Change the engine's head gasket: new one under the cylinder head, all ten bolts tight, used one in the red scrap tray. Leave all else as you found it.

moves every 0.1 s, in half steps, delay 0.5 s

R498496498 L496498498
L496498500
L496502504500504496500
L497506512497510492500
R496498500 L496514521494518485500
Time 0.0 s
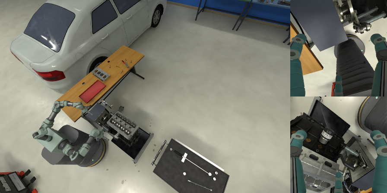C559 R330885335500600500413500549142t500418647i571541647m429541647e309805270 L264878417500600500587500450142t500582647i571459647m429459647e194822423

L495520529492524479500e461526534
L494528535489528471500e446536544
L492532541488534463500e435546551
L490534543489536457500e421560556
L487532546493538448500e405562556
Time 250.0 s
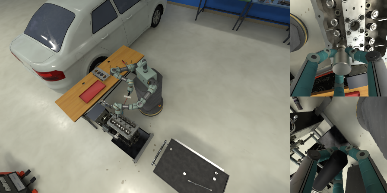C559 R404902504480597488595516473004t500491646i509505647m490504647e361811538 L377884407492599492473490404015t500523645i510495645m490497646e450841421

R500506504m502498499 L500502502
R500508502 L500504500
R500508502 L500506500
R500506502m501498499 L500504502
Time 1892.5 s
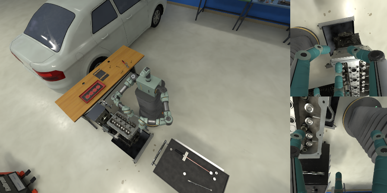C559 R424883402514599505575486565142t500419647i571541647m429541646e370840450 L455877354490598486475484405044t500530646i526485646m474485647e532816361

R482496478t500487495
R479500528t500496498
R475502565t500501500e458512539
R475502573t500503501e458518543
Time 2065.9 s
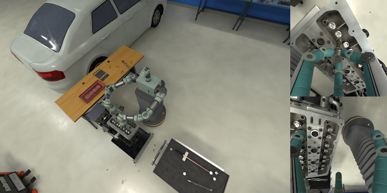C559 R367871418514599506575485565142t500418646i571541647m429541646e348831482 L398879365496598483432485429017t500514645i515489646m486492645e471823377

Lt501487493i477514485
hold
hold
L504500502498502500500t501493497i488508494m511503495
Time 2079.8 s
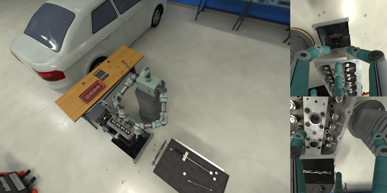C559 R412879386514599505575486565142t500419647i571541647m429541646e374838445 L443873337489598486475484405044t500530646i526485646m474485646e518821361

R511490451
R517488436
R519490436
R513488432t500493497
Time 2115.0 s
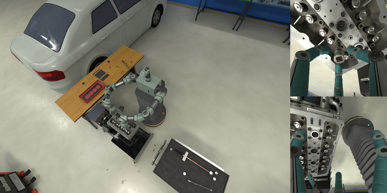C559 R366871418514599506575485565142t500419647i571541647m429541646e348831482 L398885364490598486569517570044t500530646i526485646m474485646e474813376

Lt500489500i491506500m510506500
Lt500498499i498501499m503502499
Lt500495498i494503497m507504497
Lt500492496i489506495m510506494
Lt500488495i486508493m514508493
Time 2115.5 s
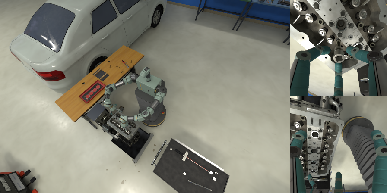C559 R366871418514599506575485565142t500419647i571541647m429541646e348831482 L398885363490598486569517571037t500526646i523486646m477487647e474813376

Li487507494m512507494
Lt500490496i488507494
hold
hold
L502496502
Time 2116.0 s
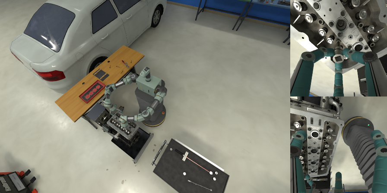C559 R366871418514599506575485565142t500419647i571541647m429541646e348831482 L398885363490598486569517571019t500518645i516491645m486492645e474813376

L502498502500506500500
L502498502495540494500
L502498502491580489500
L502496502488612485500
L504498502488622483500
L504498502486624483500i488508494m512505494
L504498502486624483500e496520500
L504496502486624481500
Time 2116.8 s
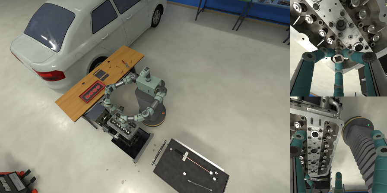C559 R366871418514599506575485565142t500419647i571541647m429541646e348831482 L398885363490598486573517567018t500517645i515491645m486493645e474813376

L504496502486624481500
L502498502486624481500
L504498502488616485500
hold
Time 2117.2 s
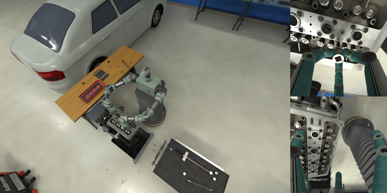C559 R366871418514599506575485565142t500419647i571541647m429541646e348831482 L398885363489598486599511504018t500517645i515491645m486493645e475817375

L506496501498526496500i489510494m513504494
L504496502500496500500
Li492512494m515502493
hold
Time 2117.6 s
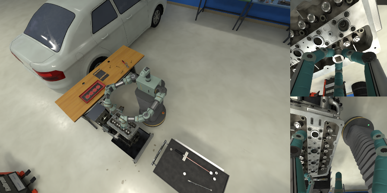C559 R366871418514599506575485565142t500419647i571541647m429541646e348831482 L398885363490598486576498435018t500517645i515490645m486492645e475820375

hold
R504468502 L504498502500490502500t500484492i483517487m523507487
R504444502 L504498502500482504500t500478487i475521479m530512479
R502442502 L504496502t500478487m530512479
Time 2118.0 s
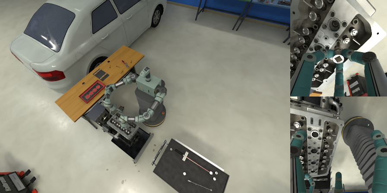C559 R366871418514599506575485565142t500419647i571541647m429541646e348831482 L398885364490599486554494416018t500517645i513489645m484493645e475822375

R504468502 L506494501500490502500
L506486503m529511480
L507476505t500478487i474521478m530511479
L509458507
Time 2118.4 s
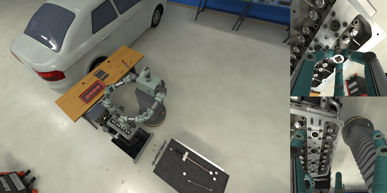C559 R366869418514599506575485565142t500419647i571541647m429541646e348828482 L398885363490599486557494418017t500516645i514490645m486493645e475822375

R504496502 L511444509500502500500
L511432511i471519478m526512481
L515434510502502500500i467516477m523514483
L532440515504512498500t500477486i465513476m519515484
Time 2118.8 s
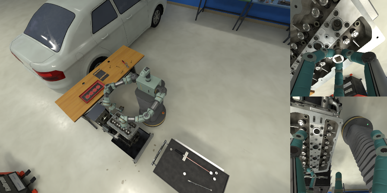C559 R366864418514599506575485564142t500419647i571541647m429541646e348825482 L398884363490598486562495422017t500516645i514491645m486493645e475821375

L554452518507524493500t500478487m518516485
L573460523509534489500
L579462522511536489500i464513476m518516485
L579462522511538489500
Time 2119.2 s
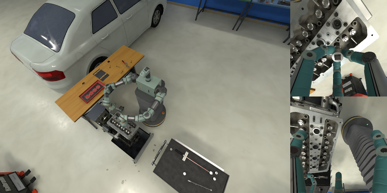C559 R366864418514599506575485565142t500419647i571541647m429541646e348825482 L399876365490598486562495422017t500516645i521496646m494490643e476814374

L577462522511538489500
L577462522511538489500i465514475
L573464523509534489500
L552474517507524491500
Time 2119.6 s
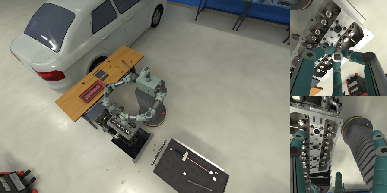C559 R366864418514599506575485565142t500419647i571541647m429541646e348825482 L406868368491599490553496415016t500516645i520495646m492491643e482810371

L529486509
L510494503502504498500t501478487i467516475m524514483
hold
Lt501478487i468518475m526513482
